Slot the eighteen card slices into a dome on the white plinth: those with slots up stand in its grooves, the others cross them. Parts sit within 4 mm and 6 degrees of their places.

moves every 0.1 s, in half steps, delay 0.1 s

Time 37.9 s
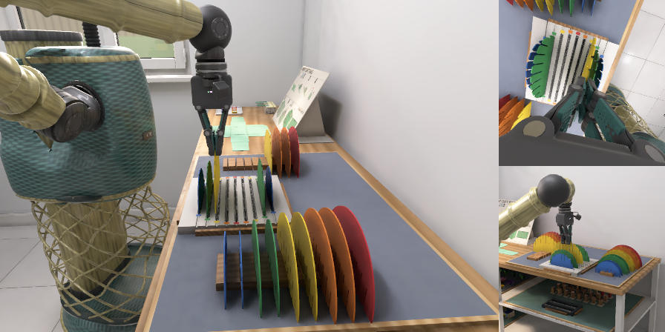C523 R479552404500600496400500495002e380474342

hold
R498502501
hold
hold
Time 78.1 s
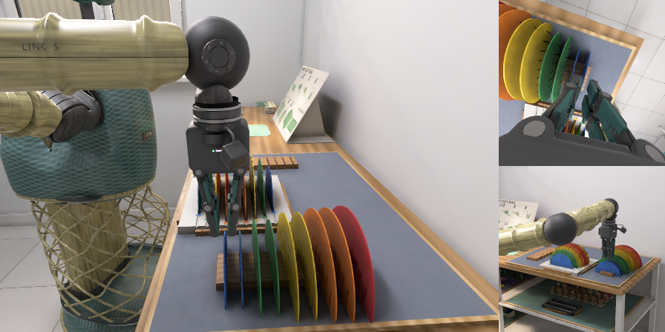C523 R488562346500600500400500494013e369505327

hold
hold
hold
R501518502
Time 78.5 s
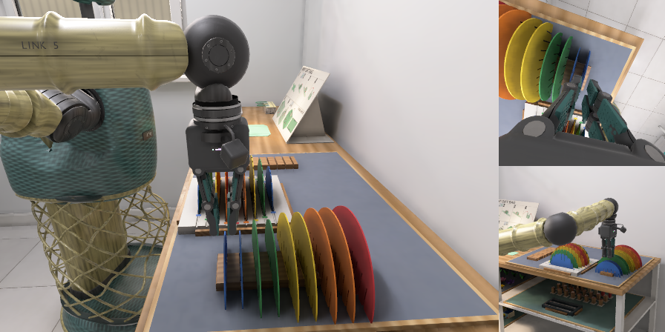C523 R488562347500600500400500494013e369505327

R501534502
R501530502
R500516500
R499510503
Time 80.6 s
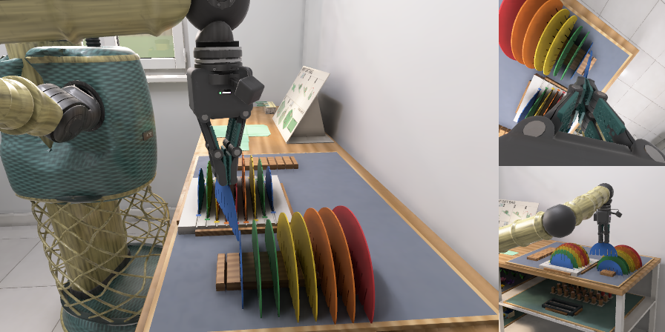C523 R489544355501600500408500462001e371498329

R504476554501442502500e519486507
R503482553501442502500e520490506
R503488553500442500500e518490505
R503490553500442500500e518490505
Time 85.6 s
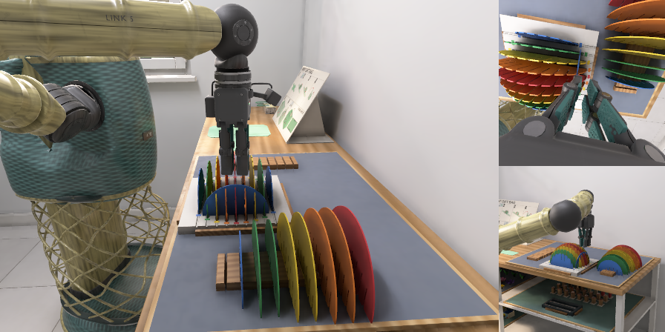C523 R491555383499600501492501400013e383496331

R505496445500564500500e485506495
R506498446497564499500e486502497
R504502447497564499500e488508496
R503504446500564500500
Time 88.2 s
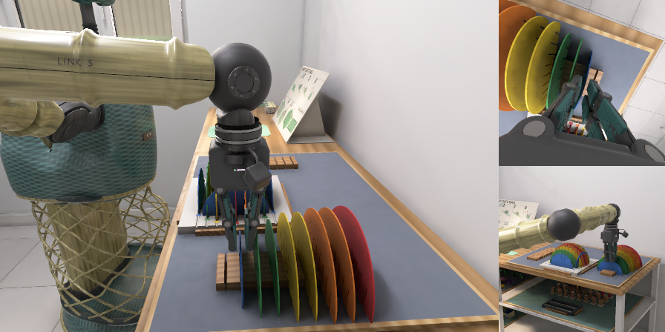C523 R495569347499600500400499494013e376502328

R500500500500502500487
hold
hold
R501498502
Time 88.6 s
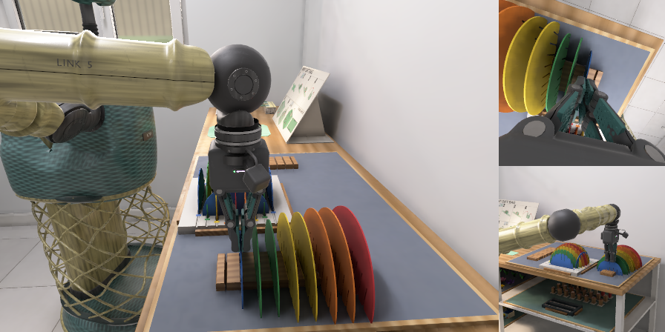C523 R495570347499600500400499494001e376503328

hold
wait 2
R499470503e497500499
R500440504499498498500
R498412515500492500500
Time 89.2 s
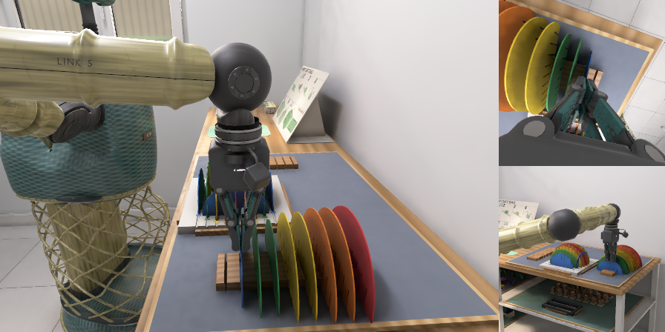C523 R495569347499600500400499494002e376503328

R497398533500482500500
R495404563500466500500e507464515
R493422590498450501500e513470513
R493444604498442501500
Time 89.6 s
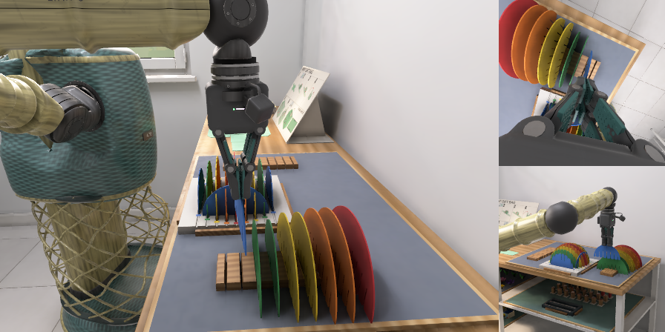C523 R494548354501600500402501480002e376496331

R493458609501440502500
R492468610501438502500
R492476610501436502500e529476515
R492486610503438501500e532482513
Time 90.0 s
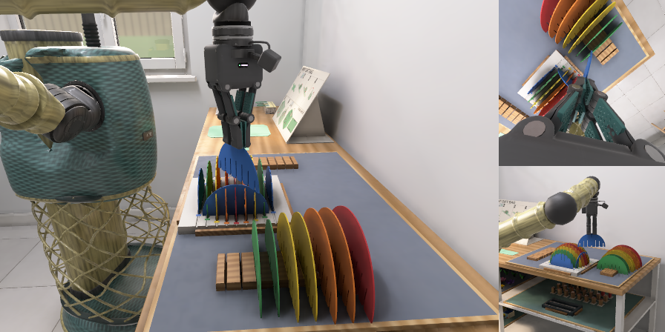C523 R493538374500600499417500445002e380488334

R492492610503438501500e534478516
R492496610500438500500e539476520
R493500611500438500500e543476523
R493508611503438501500e546478523
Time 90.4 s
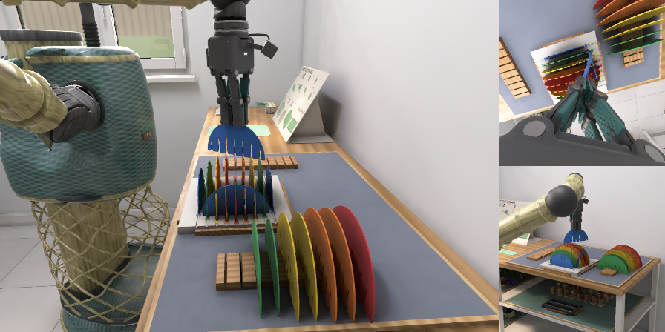C523 R490535400500600499456499410002e387483338

R493514604503440501500e548482524
R493522585501450502500e544490517
R497530562501462502500
R498532534503478501500
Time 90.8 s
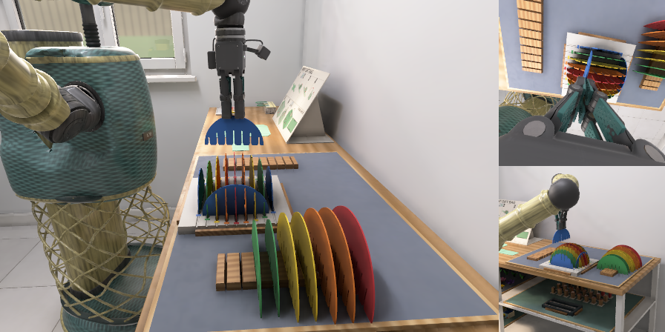C523 R489537420500600499493499400002e397478343

R500528514
R499520506
R499514503
hold
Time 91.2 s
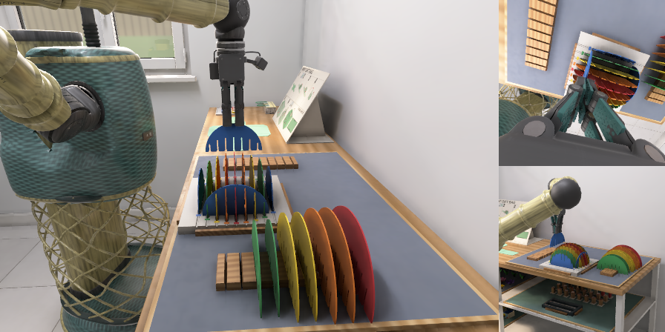C523 R488543426500600500507500400002e401479344

R500502500
hold
hold
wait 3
R501506502
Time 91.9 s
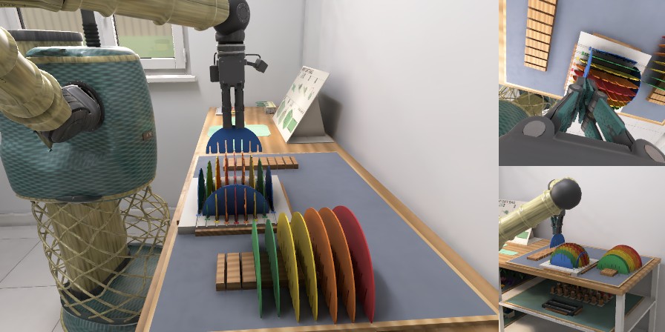C523 R488544426500600500506500400002e401479344

R502514503498502501500
R502524503
R501530502
R500534500e509518492
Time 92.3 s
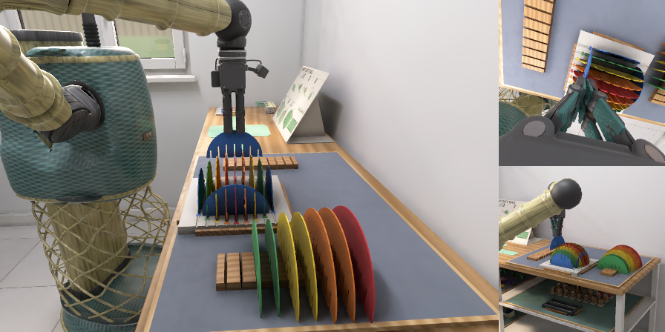C523 R489548427499600499506499400002e402479344

R500538500
R500542500
R500540500
R500530500
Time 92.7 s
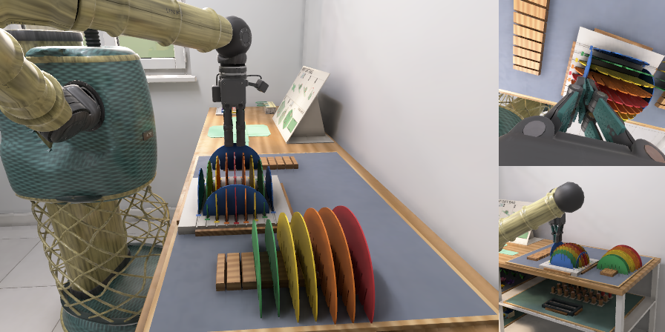C523 R489556426499600499506499400002e404482343

R500520500
hold
R499502503
hold
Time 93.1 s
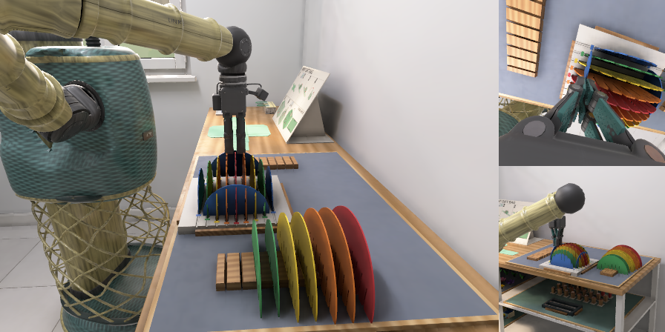C523 R489560426500600500506500400002e405484342

hold
R500498500500500500510
R500498500500500500507
hold
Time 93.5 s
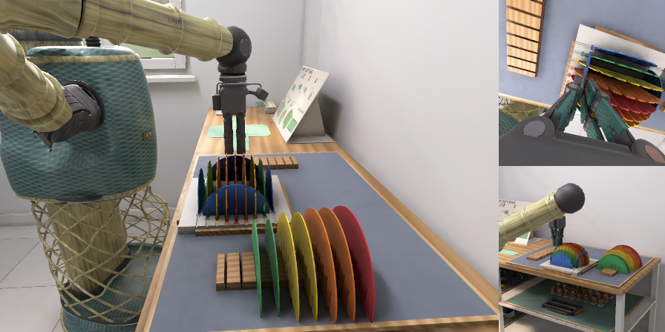C523 R489560426500600500506500400015e405484342

hold
hold
hold
R500474496500504500500
R503452482500510500500e479494497
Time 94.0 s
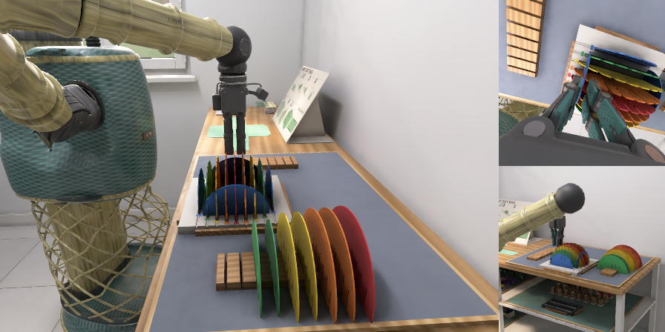C523 R489560426500600500506500400013e405484342

R507448451500528500500e465504487
R513460420500546500500e455510481
R515472405500554500500e452512481
R514482403500556500500e457516480
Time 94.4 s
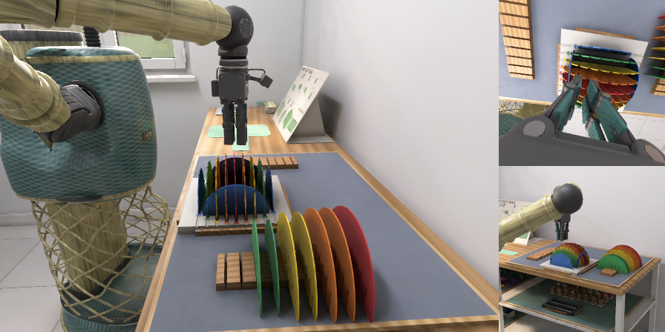C523 R490552419500600500490500400013e398484340

R515488405498556501500e462516481
R514492403498556501500e467514485
R516496402497556499500e470514486
R516498402497556499500e474514488
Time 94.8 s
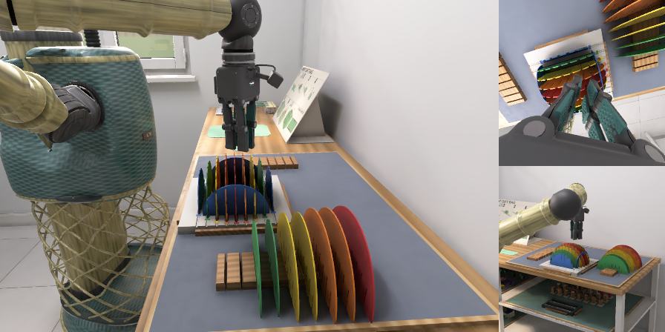C523 R494548395499600501446500416013e389488336

R515502405498556501500e479516490
R515506405500556500500
R515512405499556498500
R514516403497556499500
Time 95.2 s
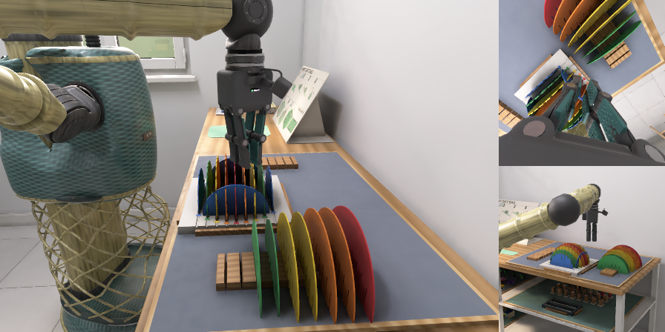C523 R497548374499600501417500445013e384491333

R515524405497554499500e495516492
R516534409497552499500e499520491
R512544433498540501500e502520492
R507544460497524499500
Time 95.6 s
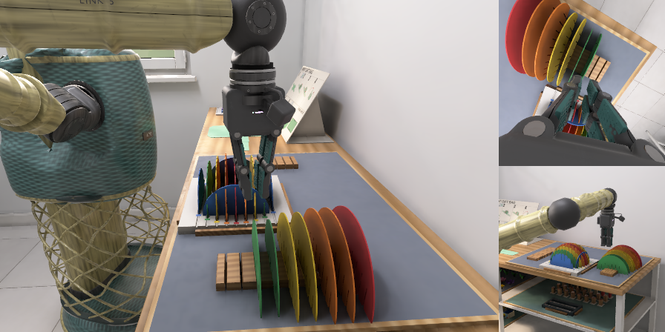C523 R500552356500600501402500478013e382494332

R505532485497510499500
R501518497
hold
hold
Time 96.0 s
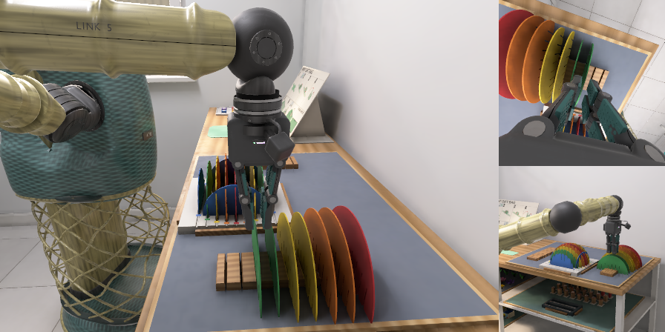C523 R501560348499600500400499494013e382497331

R499498503
hold
hold
hold
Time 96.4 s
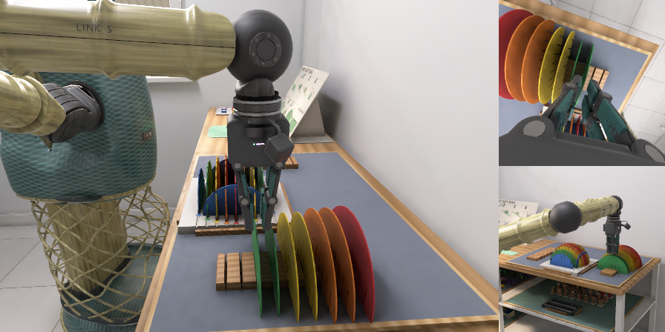C523 R501560348500600500400500494013e382497331

R498512501
R498522501
R498522501
R501514502
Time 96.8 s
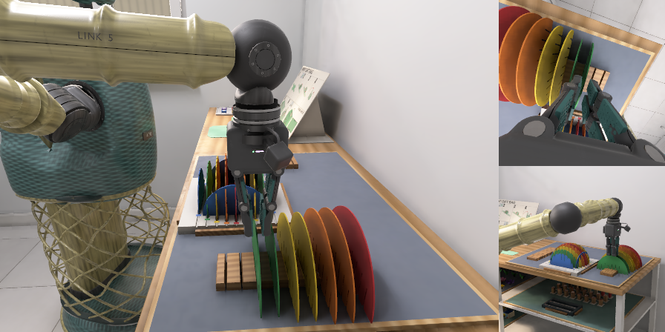C523 R501564348499600500400499494013e382498330

R501506502
R501502502
R498500501500500500487
R498500501
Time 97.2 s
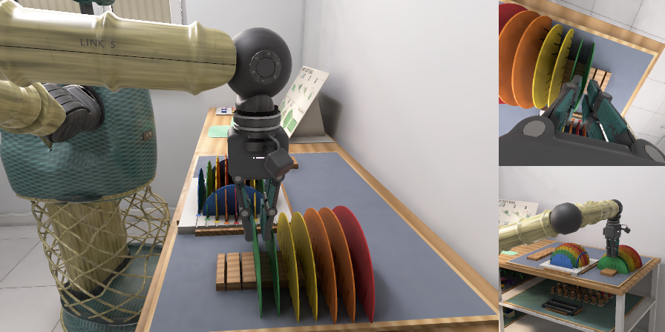C523 R501565348500600500400500494013e382498330

hold
hold
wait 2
R501472502
R499440503e496486505
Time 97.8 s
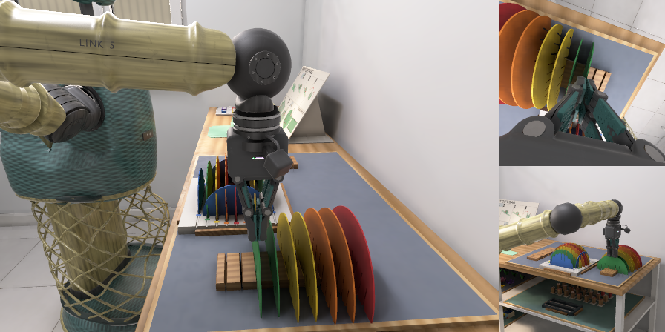C523 R501565348499600500400499494002e382498330

R498408511500492500500e495478508
R496394519500482500500e496470512
R492402536500464500500e497468514
R488420552500448500500e498474511
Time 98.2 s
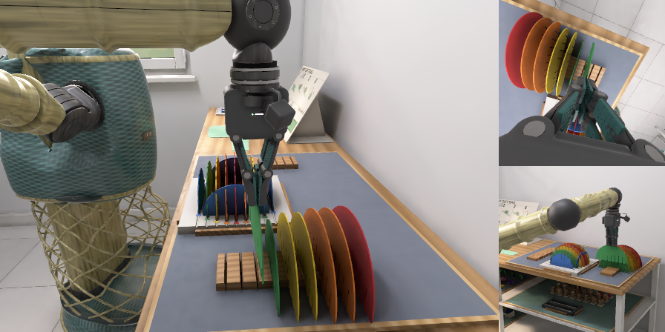C523 R501548349500600500401500487002e381493332

R485440559498442501500e500482507
R485456559498440501500
R487470558501440502500
R487476558501440502500
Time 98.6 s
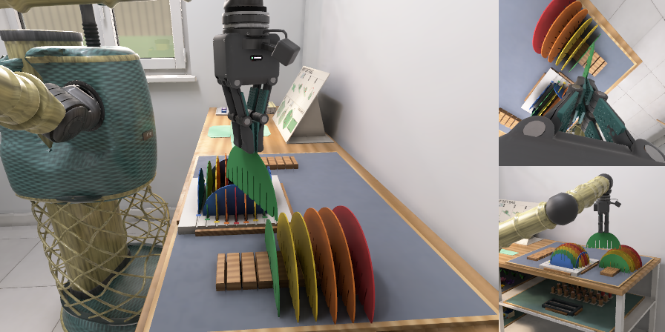C523 R498534361500600499415500448002e381489334

R485482559500442500500e504498502
R485488559500442500500e504504500
R487494558503440501500e507504500
R485498559503440501500e507500500
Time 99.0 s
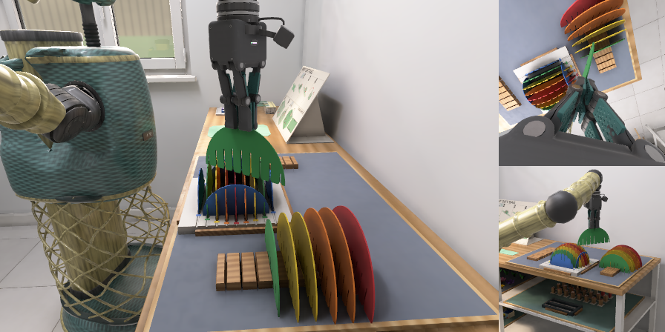C523 R494530374500600499446499416002e382488335

R485502559500442500500e508498502
R487504558500442500500e510500501
R490508547501450502500e510504501
R493512533501462502500e506506498
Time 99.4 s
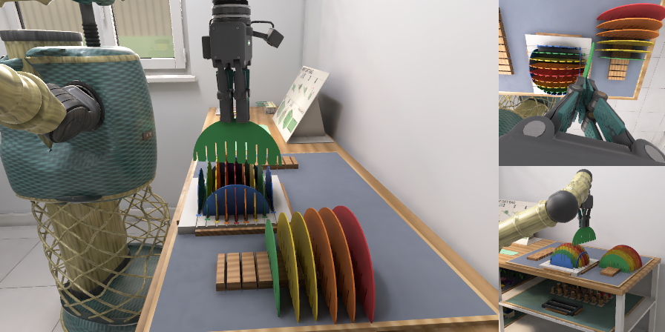C523 R491530386500600500488500401002e384488335

R496518519500478500500
R498522511
R499518506
R499512503
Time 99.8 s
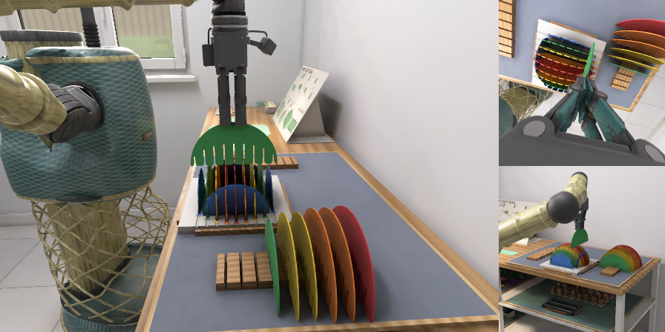C523 R490534391500600500506500400002e385489335

R500506500
hold
hold
hold
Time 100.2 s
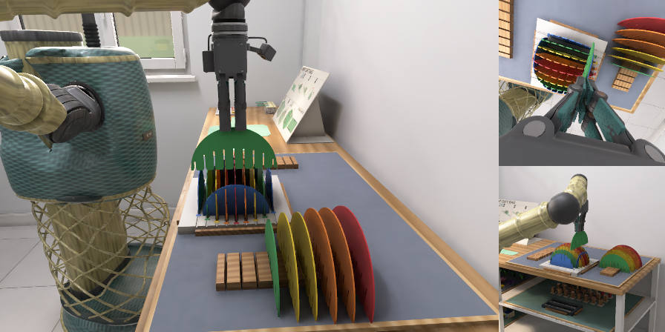C523 R490536391500600500506500400002e385490334

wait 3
R502502503
R502504503501500502500
R502506503
R501508502
R500518500
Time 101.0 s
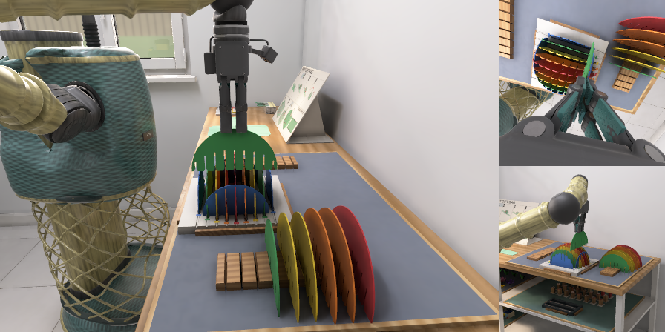C523 R491537391499600500506500400002e385490334

R500528500
R500536500
R500542500
R498544501e504522491
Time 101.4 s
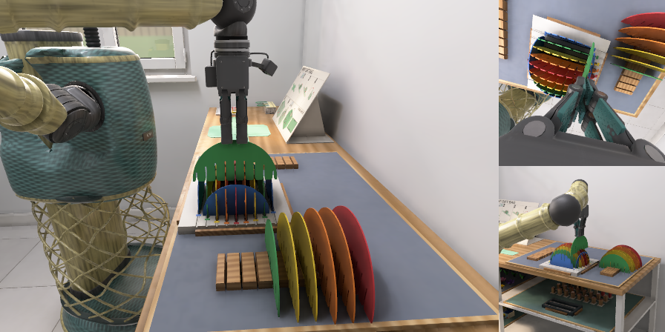C523 R491544391499600500506500400002e385491334

R501544502
R501544502
R498542501
R498530501
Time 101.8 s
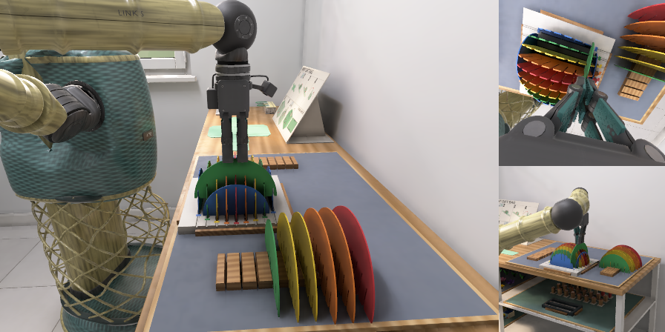C523 R491554391499600500506500400002e386495332

R501518502
R501508502
hold
hold
